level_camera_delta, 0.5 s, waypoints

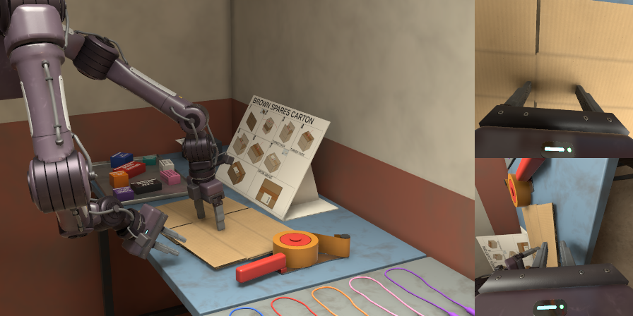R -148 638 1372, 69 57 45, -48 82 -31, 24. L -77 664 1585, 13 99 8, 56 -1 -83, 90. Base. Camera 1511, 0 30 96, 100 1 0

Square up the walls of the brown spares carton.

R500500501500500500500 L470505511499501501501 B500500500
